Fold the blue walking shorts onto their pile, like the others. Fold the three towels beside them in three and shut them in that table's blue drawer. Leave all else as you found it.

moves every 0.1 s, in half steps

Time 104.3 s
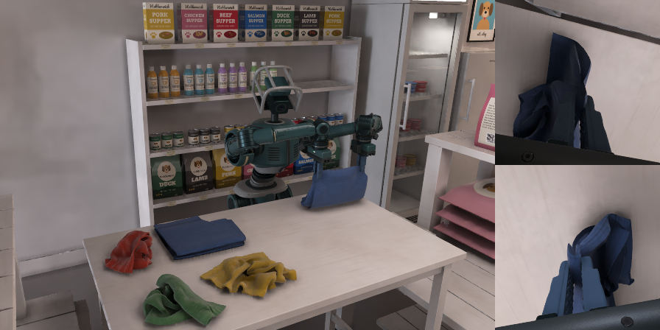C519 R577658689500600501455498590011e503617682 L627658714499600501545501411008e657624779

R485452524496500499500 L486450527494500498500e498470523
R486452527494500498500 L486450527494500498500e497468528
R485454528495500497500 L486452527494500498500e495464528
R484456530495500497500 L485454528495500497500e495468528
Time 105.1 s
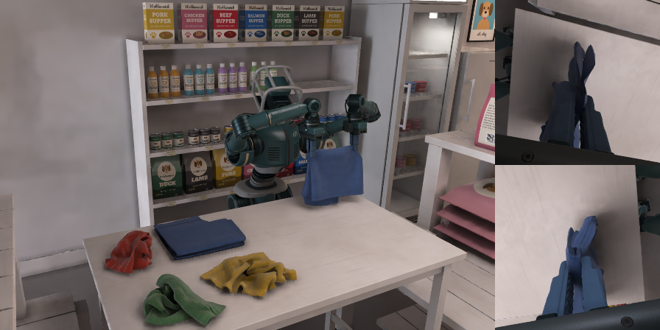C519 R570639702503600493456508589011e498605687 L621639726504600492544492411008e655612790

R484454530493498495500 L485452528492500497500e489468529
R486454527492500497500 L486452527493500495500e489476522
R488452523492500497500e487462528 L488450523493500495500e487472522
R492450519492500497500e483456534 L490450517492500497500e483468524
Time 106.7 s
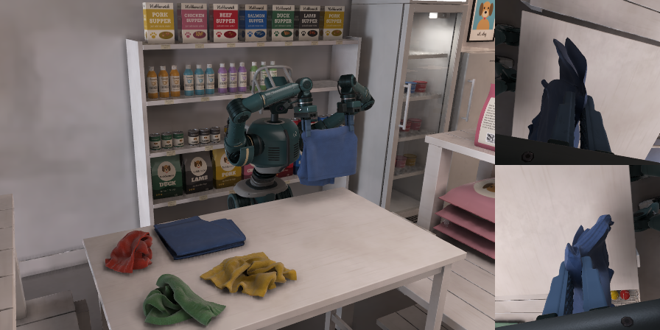C519 R566620709509598481456521587011e493591698 L617620734509598482544480412008e649598801

L497498500498498499500 B499492500
B499489500
B498486500
B497484500
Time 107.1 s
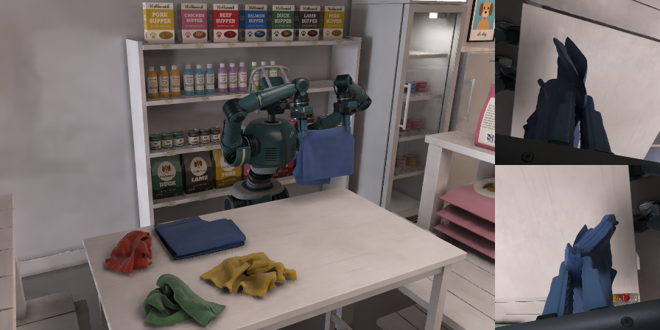C519 R562620708509598481456521587011e489591696 L612620732509598481544479413008e645598799

B497482500
B497479500
B497476500
B497474500
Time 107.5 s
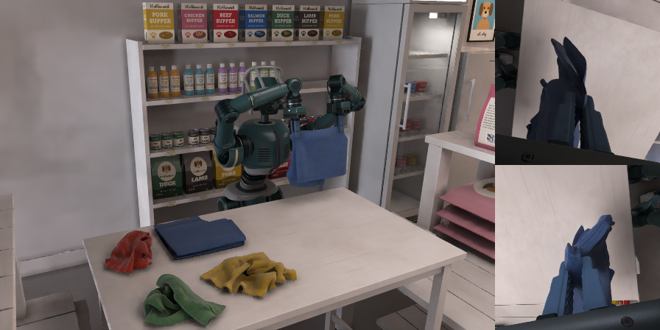C519 R553620704509598481456521587011e481591693 L603620729509598481544479413008e636598796

B497472500
R500498500 B496470500
B495468500
B495466500
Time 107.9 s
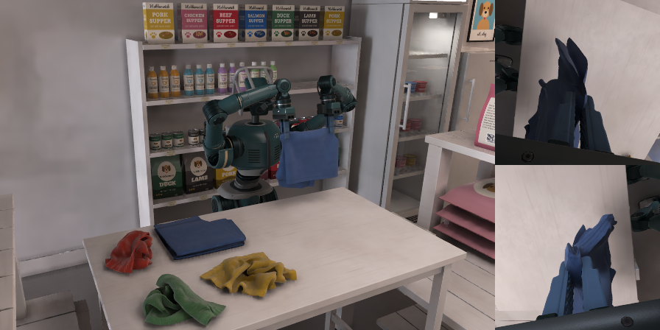C519 R541620699509598482456521587011e469591689 L591620724509598481544479413008e625598791

B495465500
B495464500
B495462500
B495461500
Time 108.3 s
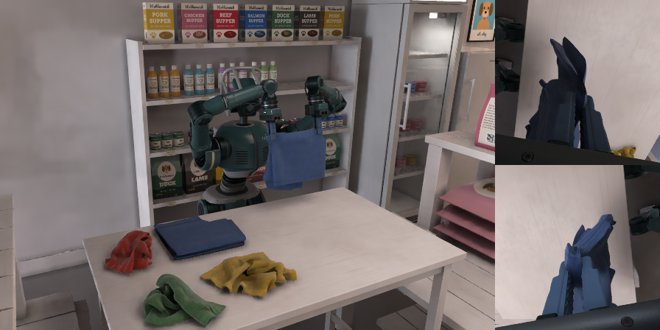C519 R526620694509598481456521587011e455591683 L577620718509598481544479413008e611598786

B495460499
B495460499
B494459500
B494459500
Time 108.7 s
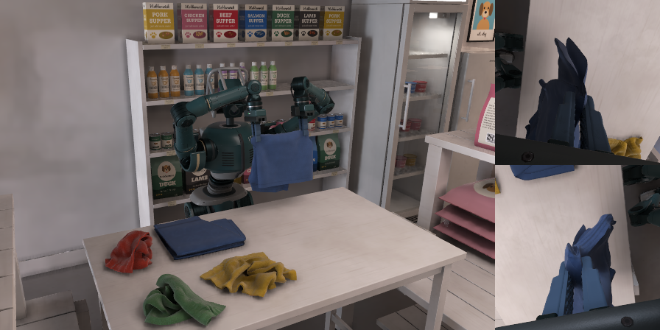C519 R510620687509598482456521587011e439591677 L561620711509598481544479413008e595598779

B494459500
B495459500
B495458500
B495459500
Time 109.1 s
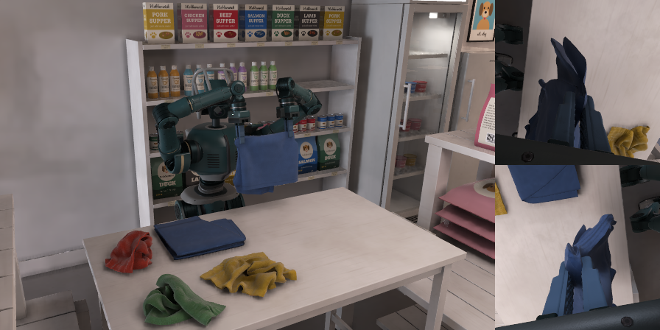C519 R494620680509598481456521587011e423591670 L544620705509598481544479413008e578598773

B494460500
B494461500
B495462500
B495463500
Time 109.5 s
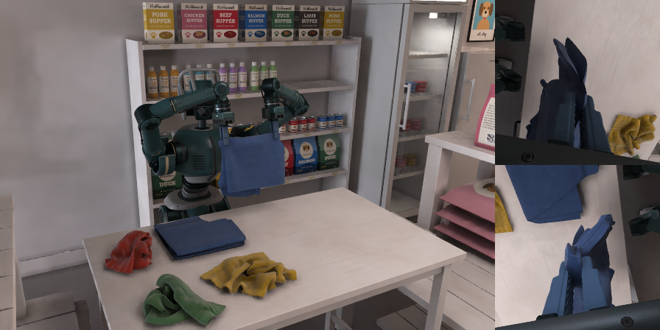C519 R478620675509598481456521587011e407591664 L529620699510598481544479413008e563598767

B495465500
B495467500
B496468500
B496470500
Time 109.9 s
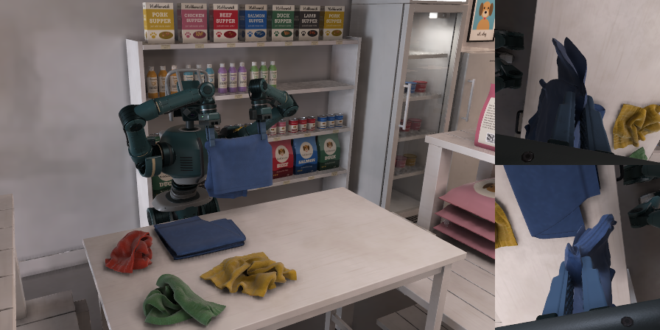C519 R465620669509598481456521587011e394591659 L516620694510598481544479413008e549598761

B496472500
B497474500
B497476500
B497479500
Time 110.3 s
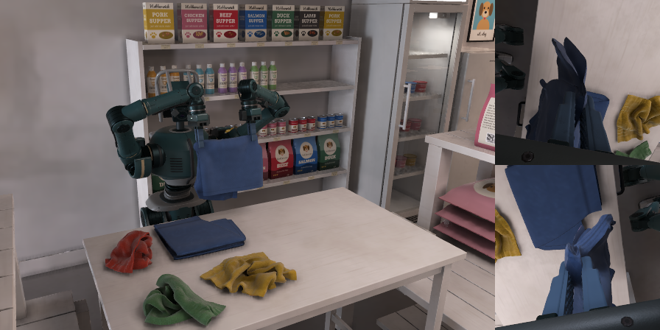C519 R455620665509598482456521587011e383591655 L506620690510598481544479413008e539598757

B497481500
B498484500
B498486500
B499489500
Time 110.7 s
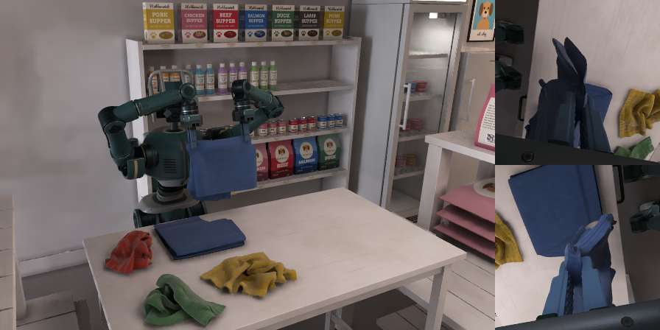C519 R449620663509598482456521587011e377591652 L500620687510598481544479413008e532598755

B499492500
B499495500
hold
hold
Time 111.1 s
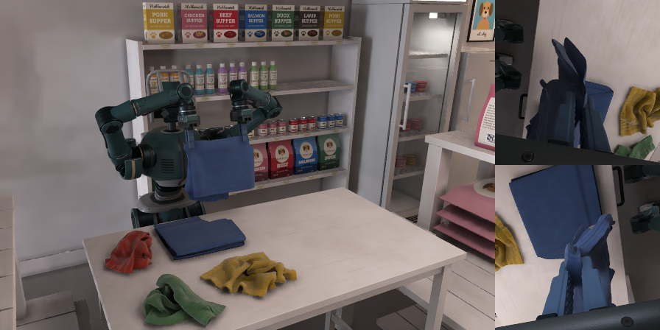C519 R447620662509598481456521587011e374591651 L498620687510598481544479413008e530598754

hold
hold
hold
hold
hold
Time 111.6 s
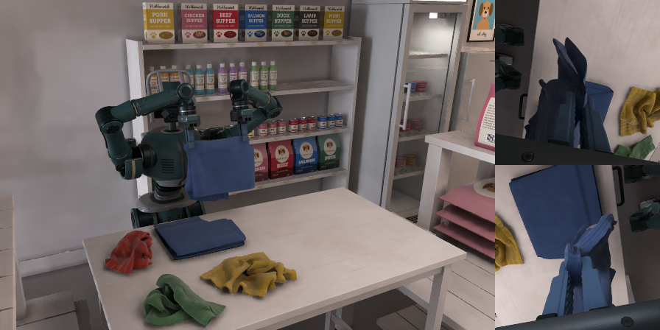C519 R447620662509598481456521587011e374591651 L498620687510598481544479413008e530598754

hold
hold
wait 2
R492500497 L492500497
R485502494 L485500494
